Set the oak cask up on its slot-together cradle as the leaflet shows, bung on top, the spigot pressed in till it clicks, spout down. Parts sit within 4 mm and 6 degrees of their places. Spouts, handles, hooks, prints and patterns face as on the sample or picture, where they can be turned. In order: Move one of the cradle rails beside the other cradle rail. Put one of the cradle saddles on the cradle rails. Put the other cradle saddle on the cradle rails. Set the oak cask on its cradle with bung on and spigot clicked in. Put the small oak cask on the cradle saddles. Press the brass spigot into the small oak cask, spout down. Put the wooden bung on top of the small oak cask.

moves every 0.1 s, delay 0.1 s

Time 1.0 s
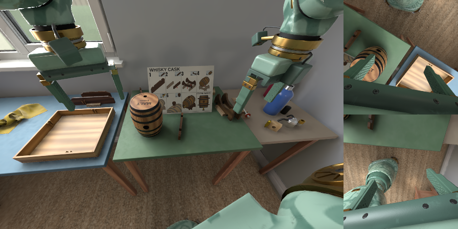C544 R557552309501600500592500540110e609483261 L451548307500600500408500461110e403500253 E477544

hold
B501500500
B503499499
R500500500 L500500500 B505498497
B508496496
B510495495
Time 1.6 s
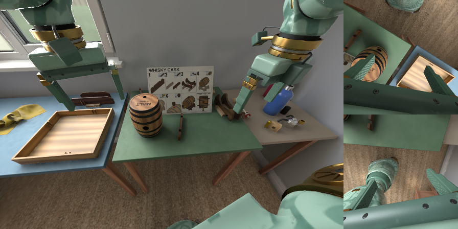C544 R557552309501600500592499540110e609483261 L451548307500600500408500461110e403500253 E477544

B513494493
B516493492
B518492491
B520492490
B522491489
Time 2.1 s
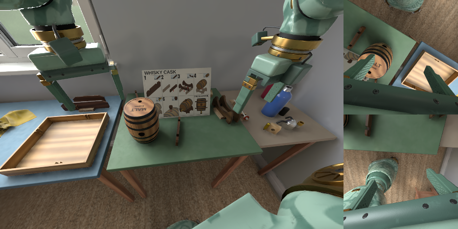C544 R557552309501600499592500540110e609483260 L451548307500600500408500461110e403500252 E477544

B524490488
B525488487
B527488486
B528488486
B529487485
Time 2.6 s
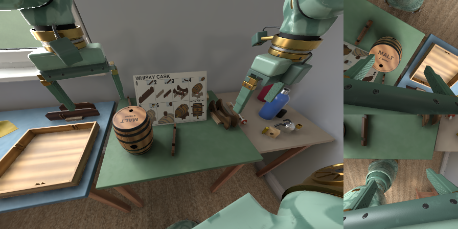C544 R557552309501600499592500540110e609483260 L451548307500600500408500461110e403500251 E477544

B530487485
B531487485
B530487485
B530486485
B530486484
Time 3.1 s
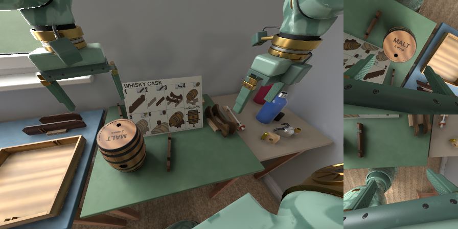C544 R557552309501600499592500540110e609483259 L451548307500600500408500461110e403500251 E477544

B530487484
B529487485
B529488486
B527488487
B526489487
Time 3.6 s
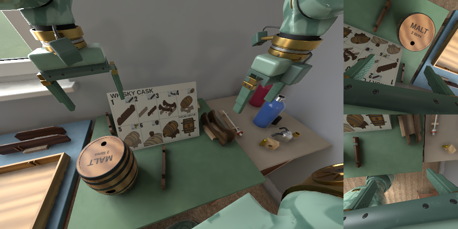C544 R557552309501600499592500540110e609483260 L451548307500600500408500461110e403500251 E477544

B524489488
B522490489
B520491490
B518492490
B516493492
